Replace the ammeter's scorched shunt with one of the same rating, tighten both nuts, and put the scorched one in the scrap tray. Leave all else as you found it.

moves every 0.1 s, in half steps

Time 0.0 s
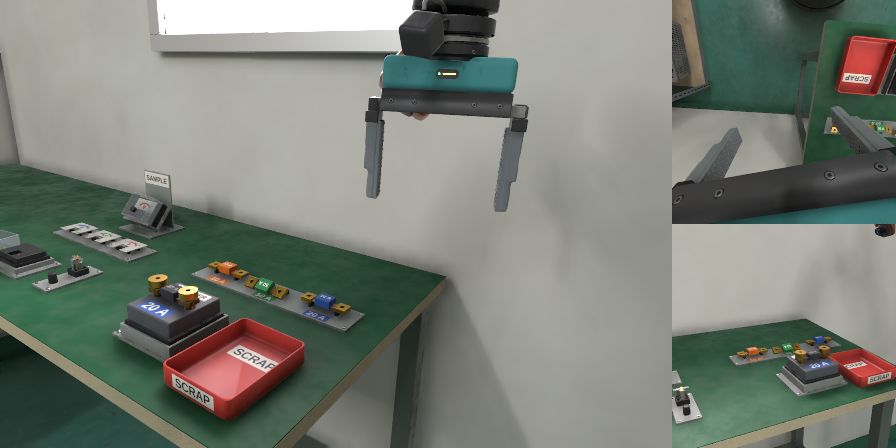C518 R524527354500600500404500527110

R497498498500500500460
R481500506500516500460
R453506518500542500460
R422512533500572500464
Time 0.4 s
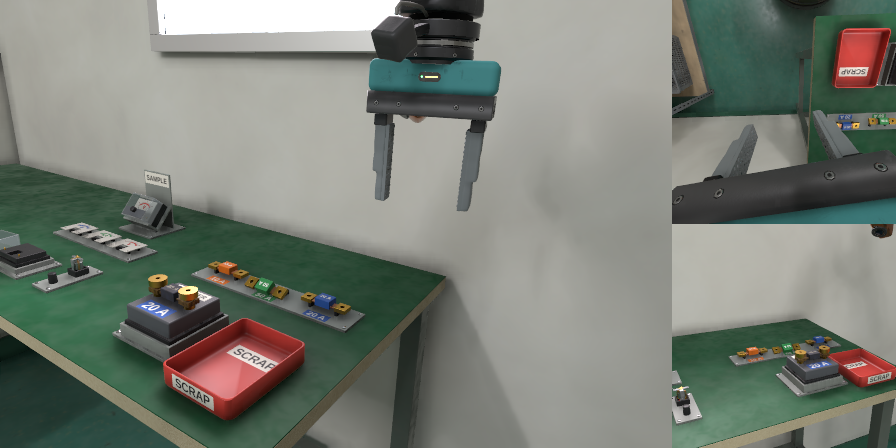C518 R520528356500600500409500541058

R401518542500592500500
R390520547500604500500
R387520547501608498500
R387520547501608498500
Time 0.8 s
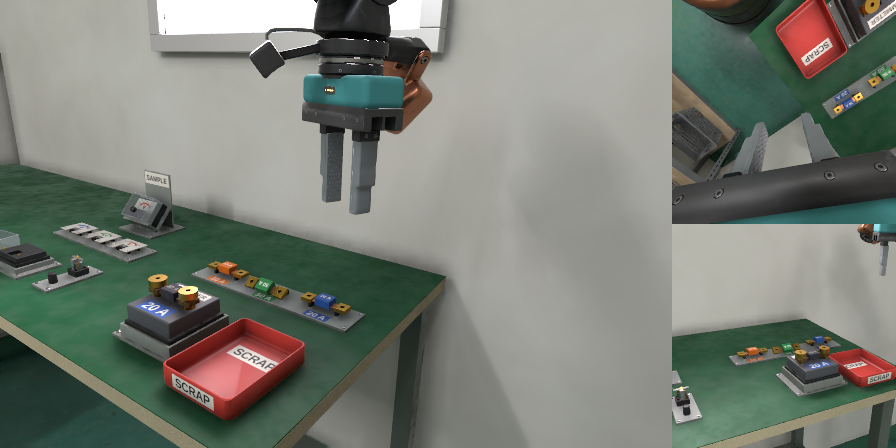C518 R500532365500600500452500588042

R390522547500606500500
R390522547500606500500
R390522547502606501500
R389522546502608501500
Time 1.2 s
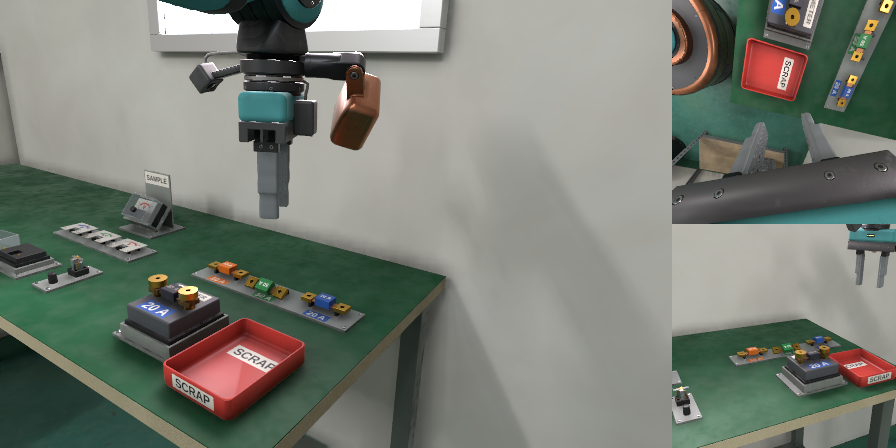C518 R483536372500600499509501600042

R390526547502608501500
R396542546500610500500
R402558543500610500500
R413578536500612500500
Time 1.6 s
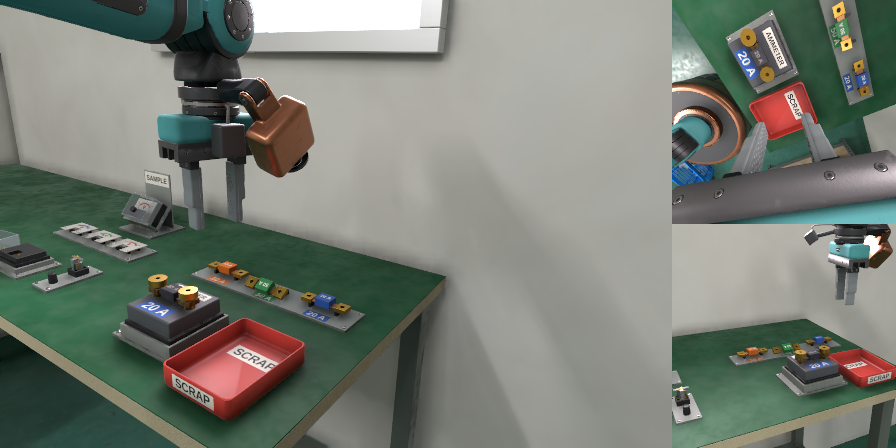C518 R464543381501600500571500571042

R425592530502612501500
R441592524502600501500
R457578519500582503500
R476550510499554502500
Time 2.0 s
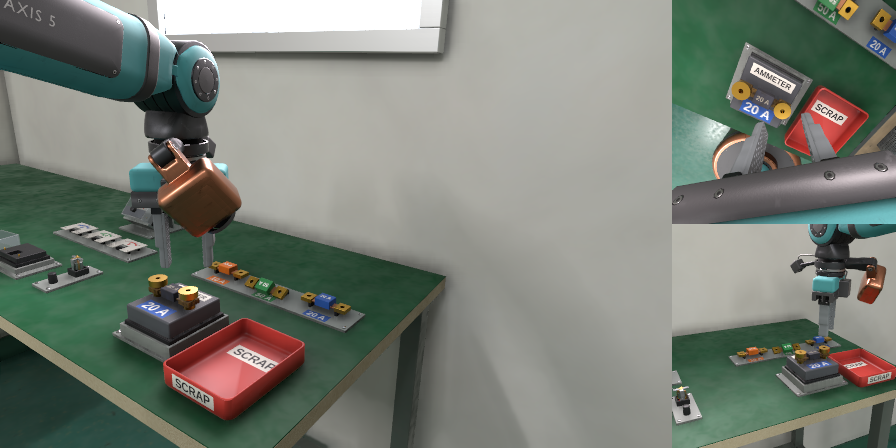C518 R452560386500600500599500515042

R488522503
hold
hold
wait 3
R500498497
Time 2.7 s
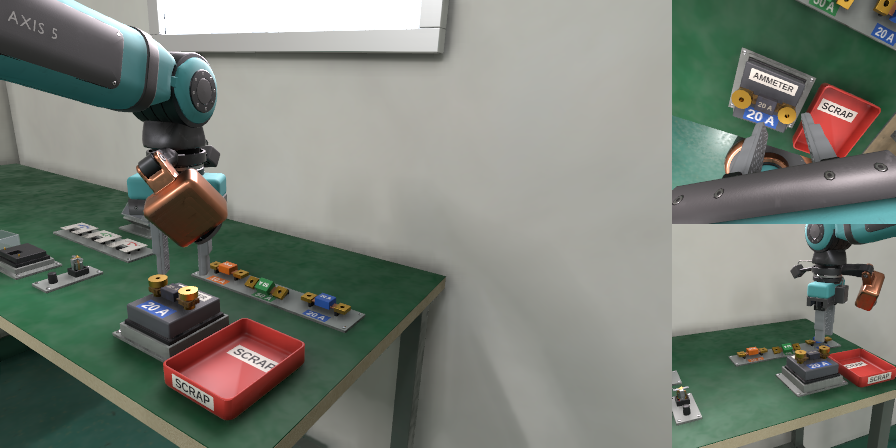C518 R451563387500600499600500504042

R500496497
hold
R500496497
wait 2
R502518497
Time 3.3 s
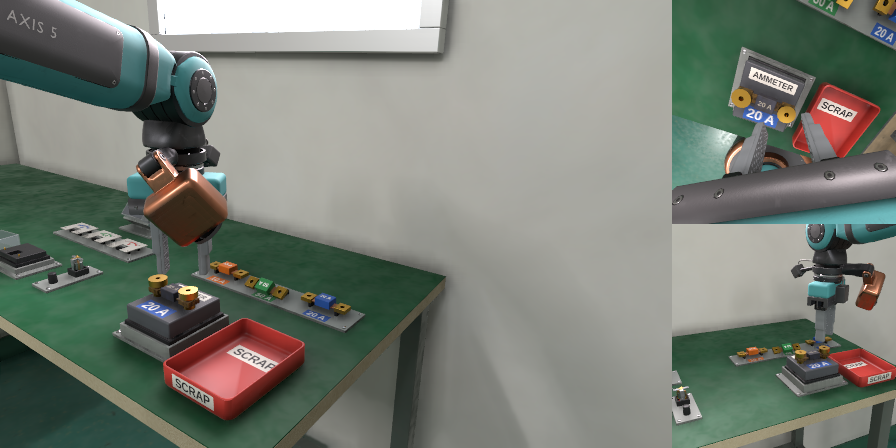C518 R451563386500600499600500504042

R505538496500502500500
R505544496
R501532498
R500516497
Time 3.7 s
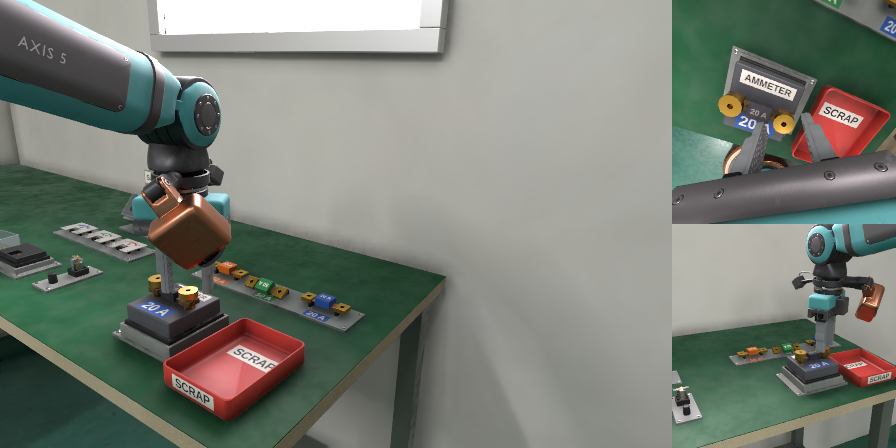C518 R452569386500600499600500503042

hold
hold
R498498499503500500460
R498498499503500500460
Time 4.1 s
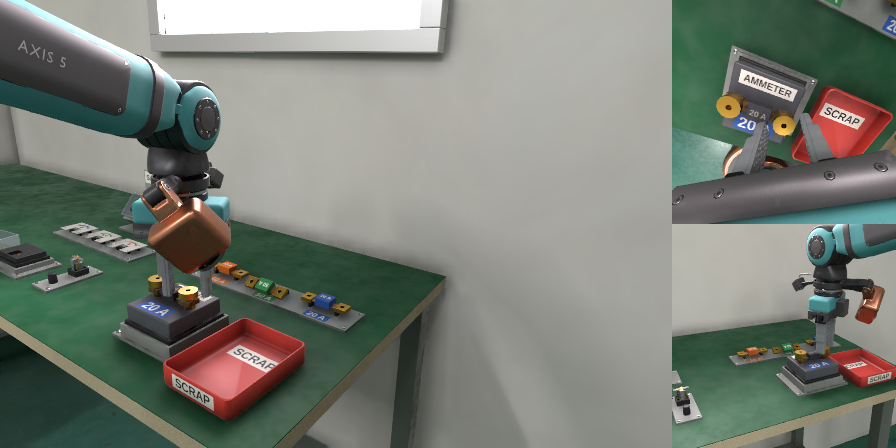C518 R452571386500600500600500503028

R498498499500500500461
hold
R500496500500492500500
R500496500500454500500
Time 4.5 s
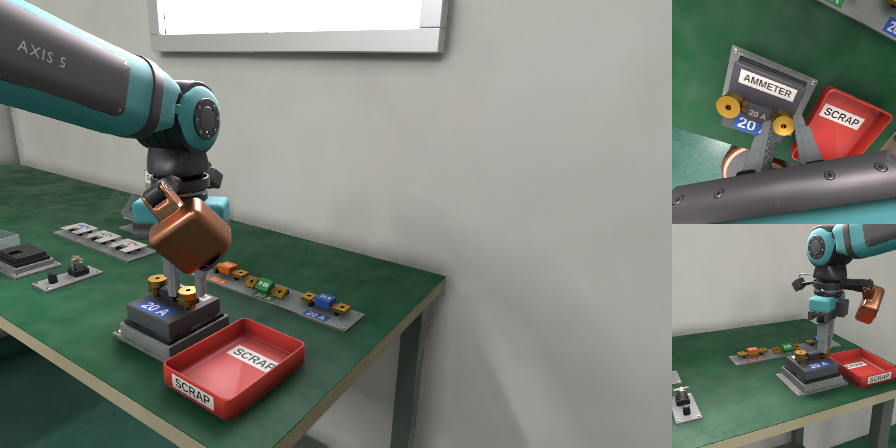C518 R452571386500600499600500504024

R498496499500410500500
R498496499500378500500
R498496499502368501500
R498496499502368501500
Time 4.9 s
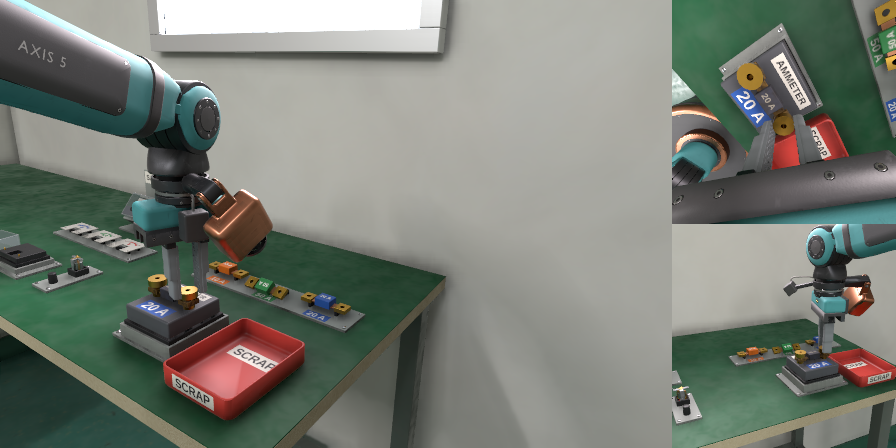C518 R452571386500600499570500572024

R498496499500368500500
R498496499500368500500
R500496497500368500500
R500498497502368501500
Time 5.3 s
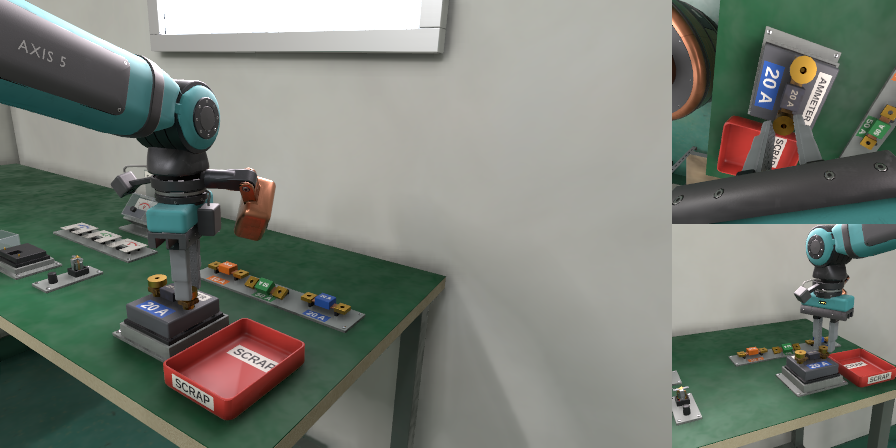C518 R452570386500600500493500600024

R498498496500368500500
R498496496500368500500
R498496496500368500500
R498496496499370502500
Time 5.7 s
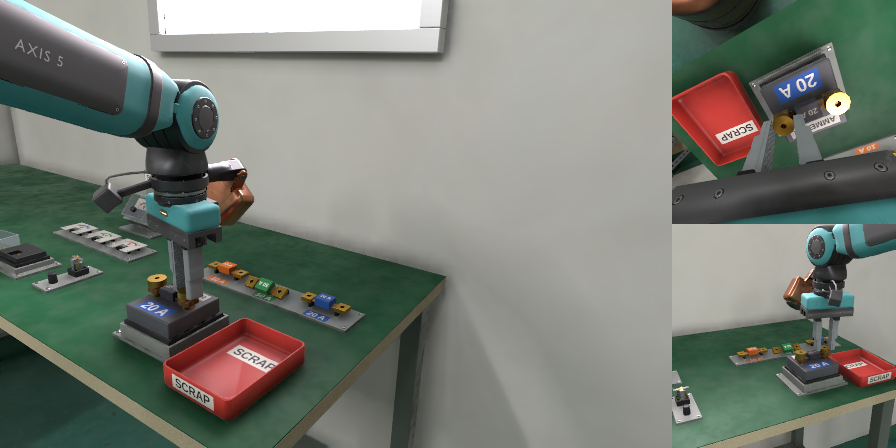C518 R452570386501600500422500562024

R498498496499370502500
R500498497499368502500
R501498496500368500500
R501498496500368500500
